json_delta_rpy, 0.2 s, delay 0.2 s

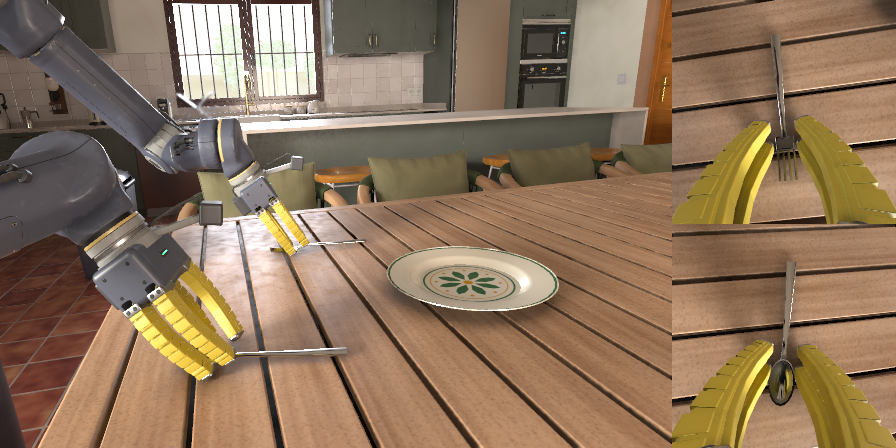R 505 -186 14, 54 1 -84, 2 -100 0, 27. L 566 198 14, 50 10 -86, 20 -98 0, 26. Camera 635 -626 283, 1 96 -27, 100 -2 -4

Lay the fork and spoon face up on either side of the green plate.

{"right": {"position": {"x": 1.1, "y": -0.2, "z": 11.8}, "rotation": {"roll": 0.1, "pitch": -0.2, "yaw": 0.0}, "grip": 0.17}, "left": {"position": {"x": 0.1, "y": -0.2, "z": 11.9}, "grip": 0.17}}
